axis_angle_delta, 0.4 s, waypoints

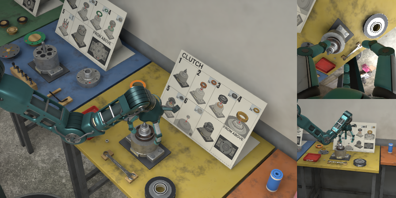R 579 -21 1006, 0 0 -100, -64 -77 0, 92, tips 0 -55 152, 46 27 152, -47 27 152. Camera 442 -976 2177, 10 69 -72, 99 -14 0

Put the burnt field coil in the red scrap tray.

position: -0.8 6.2 -0.3; rotation: 0.18 -0.11 -0.98 1.9; gripper: 9.3; thumb: 0.0 0.0 0.0; index: 0.1 0.1 0.0; middle: -0.1 0.1 0.0
